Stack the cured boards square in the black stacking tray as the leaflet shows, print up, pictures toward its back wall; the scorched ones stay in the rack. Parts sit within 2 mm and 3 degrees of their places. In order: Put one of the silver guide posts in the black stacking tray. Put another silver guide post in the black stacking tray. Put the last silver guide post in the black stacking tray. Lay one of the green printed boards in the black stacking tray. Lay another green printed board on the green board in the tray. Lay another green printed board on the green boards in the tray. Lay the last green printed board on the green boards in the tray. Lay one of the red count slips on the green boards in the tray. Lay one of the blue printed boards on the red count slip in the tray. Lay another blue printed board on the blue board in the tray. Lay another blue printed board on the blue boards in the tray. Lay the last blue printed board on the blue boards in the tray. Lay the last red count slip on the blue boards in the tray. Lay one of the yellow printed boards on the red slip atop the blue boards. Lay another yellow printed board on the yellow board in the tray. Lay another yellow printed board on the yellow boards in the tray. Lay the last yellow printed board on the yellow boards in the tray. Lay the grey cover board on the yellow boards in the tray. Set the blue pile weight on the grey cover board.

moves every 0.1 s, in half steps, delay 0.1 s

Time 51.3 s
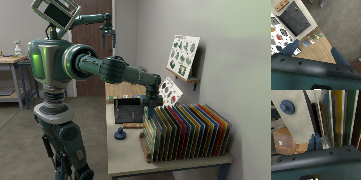C520 R528610449498600500598502517002e487531392 L452532594501600500422500563110e378490583

R502462501 L489502473483502471460
R501432506506500499500 L480500455472504449460
R500410514513502499500 L472498439460504431460e348548558
R499390536529502503500 L467494428454504419460e334576553
R495384557544502506500 L466488426452504418460e342598539
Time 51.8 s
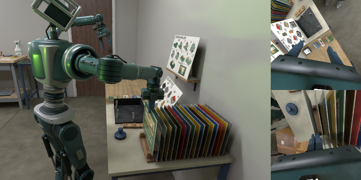C520 R529598450497600504599502517002e484531390 L448533585533593482430537561077e357496592

R491386576558502511500 L465486427454506419465e358614523
R488392591569502513500 L466484433456506423500e379616509
R486394605576502514500 L470486448464504439500e409596498
R485398609576504516500 L478490468475502459500e444564493
R479414612562500526500 L490496483486502478500
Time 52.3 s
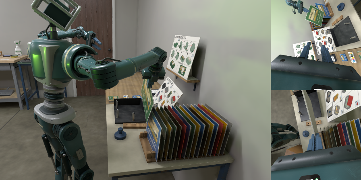C520 R526568471489583554599502516002e480535388 L440529568579541453477589539033e323521597

R469434612544494538500
R455460617518486554500
R444480619499478568500
R438488620490472571500
R440488619489472572500
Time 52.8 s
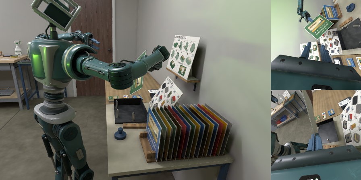C520 R516553500457552574590535527002e496537400 L438529566582530451486593533033e320526596

R441484617489472572500
R442482618489472572500e569514633
R444482617488474570500e554516640
R446478616488474570500
R450480614488474570500
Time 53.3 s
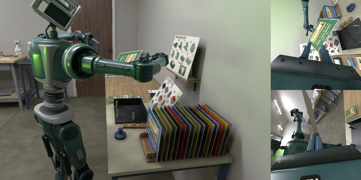C520 R501549531416517552540583538002e517541433 L438529566582530450486593533033e320526596

R457480604490476566500
R467486579493482549500
R479490551496488531500
R491492523499496516500
hold
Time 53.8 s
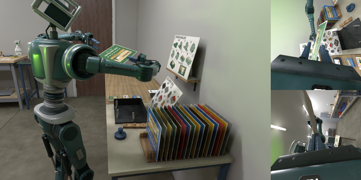C520 R491545554409477535489594533002e518550463 L438529566582530450486593533033e320526596

hold
R498500499
hold
hold
hold
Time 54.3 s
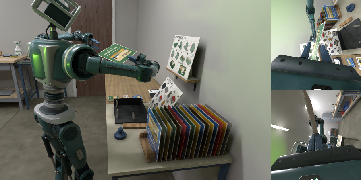C520 R491544555410474535486593533002e518551464 L438529566581530450486593533033e320526596

L514514497
L528528495498500499491
L544536486
L551532479501500498500
L545524478
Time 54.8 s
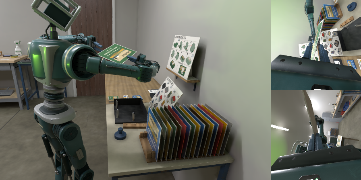C520 R491544555410474535487593533002e518551464 L445534564582529450486594533024e325526599

L531514483500500500500
L514506490
hold
L500500500
L500500500500500500476
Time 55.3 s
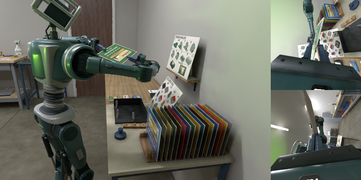C520 R491544555410474535487593533002e518551464 L451537561582529450487593533024e332525601

hold
hold
hold
hold
hold
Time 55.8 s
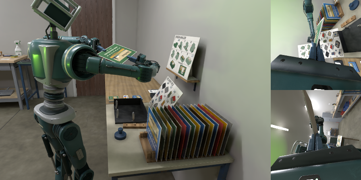C520 R491544555410475535487593533002e518551464 L451537561582529450487593533002e332525601

hold
hold
R500500500500498500522
hold
hold
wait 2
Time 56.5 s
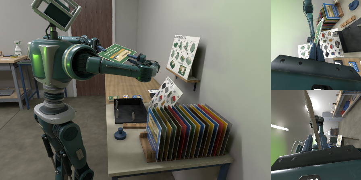C520 R491544555410475534486593533024e518551465 L451537561581530450486593533002e332525601

hold
R509502497
R526506491
R551514479499502502500 L509496497499496504500
R580524465497502501500 L523494492495486514500
R577524466 L526494491494484515500
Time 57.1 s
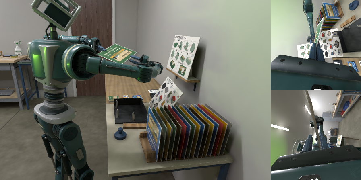C520 R498546552410474535486593533024e518552464 L452537561582531452483593532002e333524601

R543514481 L515496493e514486500
Le506528509
Le504546512
Le505546511
Le508548510
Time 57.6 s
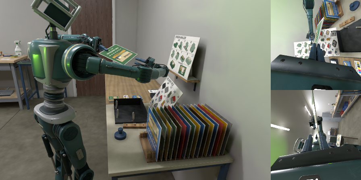C520 R506549549410475535486594532024e518553465 L454536560583535456476593529002e336522601

L499498497e509548508
Re501492498 Le512552508
Le513552506
L501500498e517554507
Re498498499 Le519556504
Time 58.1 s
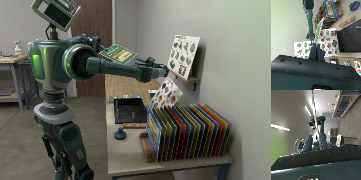C520 R506549549410475536486594532024e518552465 L454536560583535456476593529002e339535604

L501498498499502497500e520560502
R502504494493502500491 L507498497498498503500e528548502
R516514470472510498500 L532492488491480520500e560490505
R531524441453518497500 L558484477487464537500
R538534417437524496500 L576482468483452549500
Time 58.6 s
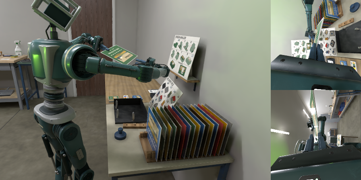C520 R508551545412481542489597521015e519550460 L458535559583541461465591522002e347544605

R538542402422528497500 L590482465481440560500
R537546394413532496500 L596490467481432562500
R537548390410536496500 L595508471487428561500
R536546391413540496500 L591530481495428557500
R535542400421542494500 L584546490504432551500
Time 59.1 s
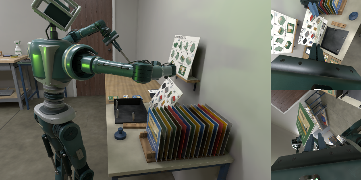C520 R518562519428524565487588454015e514541426 L482534550562578494424560475002e384516595

R535538407427542496500 L578558496510436546500
R534536409432544497500 L567566498513446538500
R532536408433546495500 L561570496512456532500
R533536404434550493500 L549580493508476523500
R536538396430554493500 L536594486503502509500
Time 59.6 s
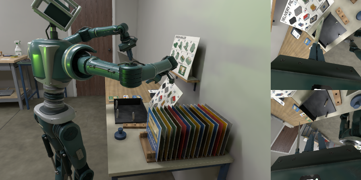C520 R526572494457568559463547420015e502539406 L500550548525594523427534441002e415510565

R537540387428560491500e470506467 L520608485497530493500e504562532
R535536390432562489500 L504610481490552479500e470566586
R534534392438562488500 L490610476488564472500e450576604
R536534384438566488500 L483614471486568471500
R537536377437570486500 L485610473487562474500
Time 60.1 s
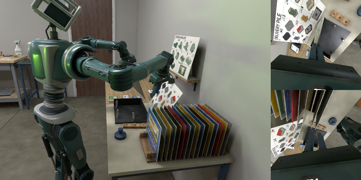C520 R536582466488596525423507437015e494539397 L503577543543590506415543468002e415526573

R535538376437572483500 L490592483493538483500
R528542393444562486500e498496496 L495562494497514493500
R516556431465538490500e503504499 L498532499
R509562470485516497500e503502502
R501542491496504499500
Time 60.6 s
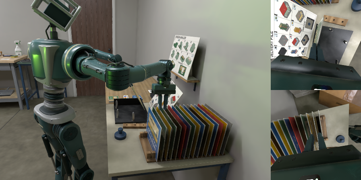C520 R543593441502599484402499481015e491538395 L501595540552585490415550486002e408541582

hold
hold
hold
hold
L502512501
L502528504
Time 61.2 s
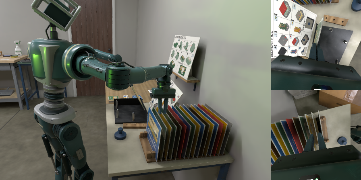C520 R543597440502599483402498482015e491538395 L501595540552585491415550486002e408541582

L504552508
R500504500 L508570510
R497526501 L509574511501498498500
R494548501500502500500 L508562513
R496554499 L508542513
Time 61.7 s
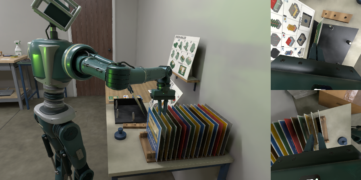C520 R543600440501599483402498482015e491538395 L503610543552585491415551486002e409549581

R498546499 L508524513
R500532500 L508510510
R500520500 L504506508
R500510500
hold
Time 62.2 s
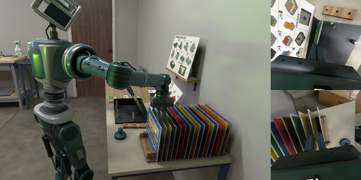C520 R542610440501599483401498483015e492537396 L505616545552585491415551486002e409553579

hold
R499500502500500500485 L501500503500500500522
hold
hold
hold
hold
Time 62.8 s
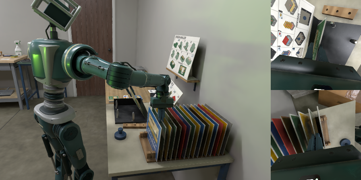C520 R542610441501599483401498483002e492537396 L505616546552585491415551486022e409553580

hold
L497502498500500500513
L479518495
L459536493500500500525
L451546493
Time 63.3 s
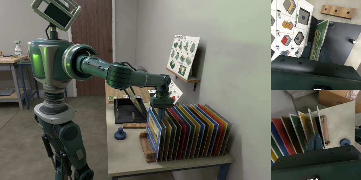C520 R542610441501599483402498483002e492537396 L502618545552585492415551486037e408553580

L456546494500500500519
L463548494
L469550493500500500504
L472552495
L472554495
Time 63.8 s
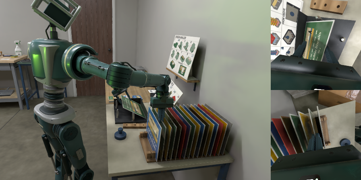C520 R542610441501599483402498483002e492537396 L492631543552585492415551486062e402560584

L475554495
L480550498
L484546499
L488544499
L491536499
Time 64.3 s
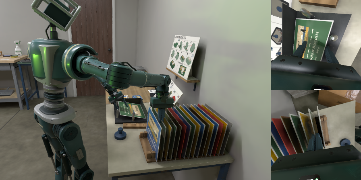C520 R542610441501599483402498483002e492537396 L486644542552585492415551486062e399568583

L494526498
L492514497
L490504498
L487500498
L487500498
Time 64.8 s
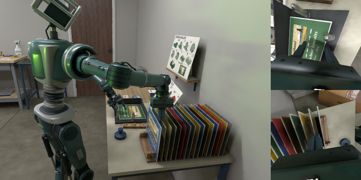C520 R542610441501599483402498483002e492537396 L484649542552585492415551486062e397571582

hold
hold
hold
R500484500 L502484501e505484506
R502464501 L504464501
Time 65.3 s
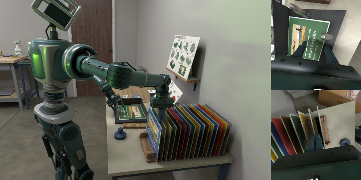C520 R542610441501598483402498483002e492537396 L482649542552585492415551486062e396572583

R501438506504500501500 L509434501
R503416514510500502500 L509410504500500500471
R498400538530502506500 L503392509501504496500
R493394563550502508500e490512490 L490388515501510491500
R488400587567502512500e492520494 L471390521501516484500
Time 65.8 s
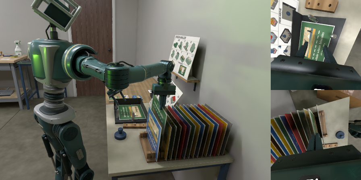C520 R542590446498600498401498483002e490538394 L484628543554584491416553487048e396561588

R485410606576504514500 L459392525503520478500
R483420620583504514500 L452394527504520473500e418444548
R481424626587504514500 L450394526504520473500
R479424624587500514500 L450392526503522475500
R478432619576494509500 L450392526503522475500
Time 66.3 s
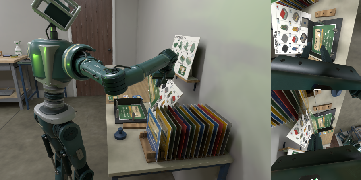C520 R538567475488576564401498484002e488542393 L472599550568572483428569503033e378545601

R470466603541472490500 L451392529504522473500
R462502586507448466500 L450392526504522473500e399436508
R455526576485434448500 L450392526503522475500
R455534571479430442500 L450392526503522475500
R458534568479428439500 L451390529504522473500
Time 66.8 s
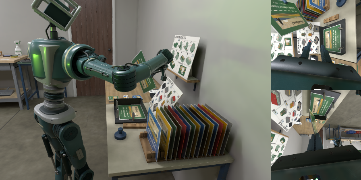C520 R528564499474568568418523447002e497541400 L459571556578556471448583519033e352530605

R461532568478426441500 L451390529504520473500
R461532568479426442500 L449390528504522473500
R462532569480424445500e548472589 L450392526503522475500
R463530567482422446500 L450396526503522475500
R465526568483422447500 L454404524503520478500
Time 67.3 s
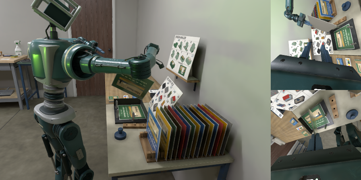C520 R518573516482592536488534407002e512535421 L445542563582539458472591530033e329531601

R465528568483420451500 L466428518503514482500
R467528569484420453500 L479454512501510488500
R468526570484420453500 L491480506
R469524573484418453500e503476612 L498494503
R468524575483418451500e496478611
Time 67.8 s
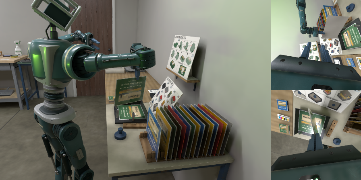C520 R510580535508598516564507424002e519529449 L438529566581530450486593533033e322534598

R466522577484418453500e488480606
R465524578484416453500
R468522578483418454500
R469528573484424457500
R472534566487434462500
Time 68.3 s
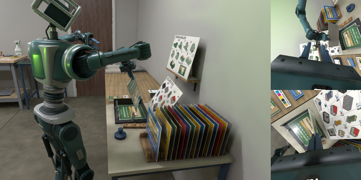C520 R501586555539590519592463489002e515524476 L438529566581530450486593533033e322534599

R483542539492460477500
R493546514497484491500
R500532500
hold
hold
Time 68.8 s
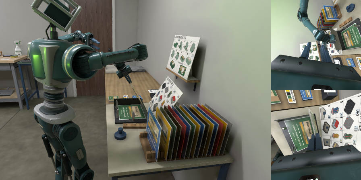C520 R498595562546585525585450514002e512528487 L439529566581530450486593533033e322534599

hold
hold
R502510501e499496502
R502526501
R503550502
R504568505
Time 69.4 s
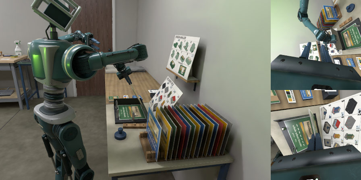C520 R499599562546585525586450513002e512528488 L438529566581530450486593533033e322534599

R505566506
R506554509
R508534510
R506520512
R506510512
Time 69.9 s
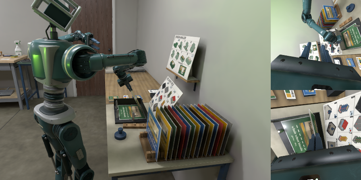C520 R500612564546585525586450513002e511536491 L438529566581530450486593533033e322534599

R503508507502500501522
R503502502
hold
hold
R500500500
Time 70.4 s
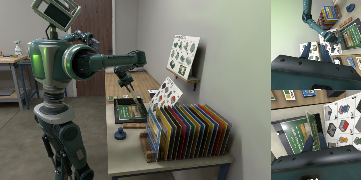C520 R501614566546585525586450513024e511538492 L438529566581530450486593533033e322534599

hold
R496502499500500500513
R481518496
R464534492500500500519
R456546489
